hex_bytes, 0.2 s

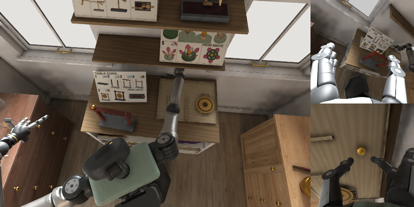R 181 1395 790, -1 100 0, 10 0 99, 42, tips 0 -31 145, 23 101 130, 0 29 146, -23 102 129. L -676 974 315, 20 58 79, 91 -42 8, 126, tips 0 76 145, 23 -74 147, 0 -74 147, -23 -74 147. Base. Camera 1479, 0 92 39, 100 0 0

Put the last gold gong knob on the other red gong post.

8247EE908800800800ABB800800800800800800800800800800800800800800800800800800000800800800800800800800800800800800800800800800
